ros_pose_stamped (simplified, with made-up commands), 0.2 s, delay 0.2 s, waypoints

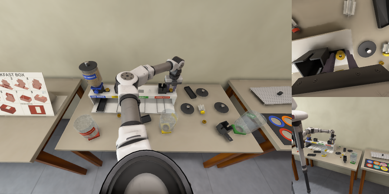R 838 -181 151, 1 0 -100, 3 -100 0, 34. Base. Head 1 49. Camera 248 1 734, 66 1 -75, 1 -100 0
pose: {position: {x: 0.8380, y: -0.1815, z: 0.1507}, orientation: {x: 1.000, y: 0.015, z: 0.004, w: 0.001}}
gripper: {position: 0.0341}
base: {forward: 0.0000, left: 0.0000, turn_left: 0.000}
head: {pan: 0.009, tilt: 0.848}

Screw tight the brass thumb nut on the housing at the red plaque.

pose: {position: {x: 0.8377, y: -0.1815, z: 0.1504}, orientation: {x: 0.885, y: 0.466, z: 0.000, w: 0.004}}
base: {forward: 0.0006, left: 0.0004, turn_left: 0.000}
head: {pan: 0.023, tilt: 0.844}
